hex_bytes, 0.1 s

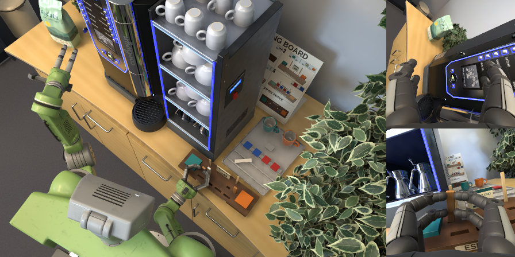R 22 1423 532, 65 -21 74, 76 22 -61, 10, tips 18 -13 131, 18 13 131, -18 13 130, -18 -13 130. L -484 1053 786, -9 44 89, 46 -78 43, 126, tips 18 74 147, 18 -74 147, -18 -74 147, -18 74 147. Base. Camera 1493, -1 89 45, 100 2 0

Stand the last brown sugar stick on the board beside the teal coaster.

7F27E581481D797794FFF800800800800800800800800800800800800800800800800800800000800800800800800800800800800800800800800800800
